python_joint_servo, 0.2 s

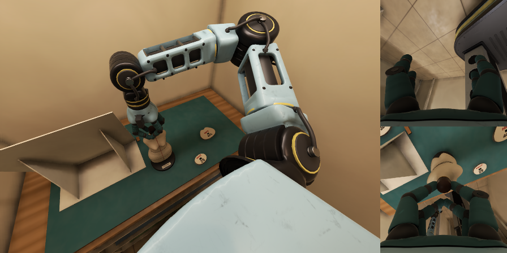R joints 121 48 -110 120 -71 83 18, 391 -150 1120, 0 0 -100, -64 -77 0, 17, tips 19 -16 131, 19 18 131, -19 5 127, -19 -5 127. L joints -7 20 -82 22 -84 21 -62, -78 289 505, -42 -12 -90, 62 -76 -19, 112, tips 19 66 131, 19 -66 131, -19 -66 131, -19 66 131. Torso joints 784. Base. Head -46 50. Camera 106 -54 1479, 44 -46 -77, -72 -70 0
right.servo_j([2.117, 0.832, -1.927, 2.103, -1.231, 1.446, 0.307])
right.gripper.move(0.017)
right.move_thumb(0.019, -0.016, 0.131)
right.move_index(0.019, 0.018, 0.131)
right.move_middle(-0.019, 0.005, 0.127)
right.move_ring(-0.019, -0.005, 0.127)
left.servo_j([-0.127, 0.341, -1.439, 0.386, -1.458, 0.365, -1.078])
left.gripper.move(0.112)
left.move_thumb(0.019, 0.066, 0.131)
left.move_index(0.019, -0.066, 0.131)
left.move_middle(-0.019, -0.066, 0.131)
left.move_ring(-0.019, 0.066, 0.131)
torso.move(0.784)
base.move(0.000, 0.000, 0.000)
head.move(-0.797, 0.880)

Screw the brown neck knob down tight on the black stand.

right.servo_j([2.129, 0.825, -1.938, 2.099, -1.223, 1.440, 0.401])
right.gripper.move(0.003)
right.move_thumb(0.019, 0.009, 0.119)
right.move_index(0.019, -0.019, 0.108)
right.move_middle(-0.019, -0.018, 0.111)
right.move_ring(-0.019, 0.019, 0.111)
left.servo_j([-0.128, 0.340, -1.438, 0.385, -1.457, 0.365, -1.079])
